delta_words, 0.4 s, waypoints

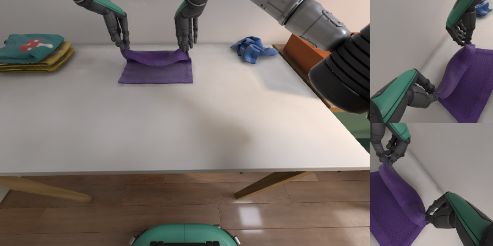R -3 212 488, 3 100 -5, -36 6 93, 0, tips 18 41 126, 22 57 127, 2 46 125, -13 47 121, -28 49 109. L -208 202 479, -1 100 -4, -41 -4 -91, 0, tips 17 -37 125, 23 -53 126, 7 -51 127, -13 -47 122, -28 -49 110. Base. Head 0 32. Camera 1087, 0 80 59, 100 0 0

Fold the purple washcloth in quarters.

R left 2 down 8 near 16 tipnear 5 ccw 1 tipright 2t502539480i497476490m503491495r500500500 L right 2 down 12 near 18 tipnear 4 cw 1 tipleft 2t503461480i496524489m498514492r500500500l500500500 B499499500 E502500
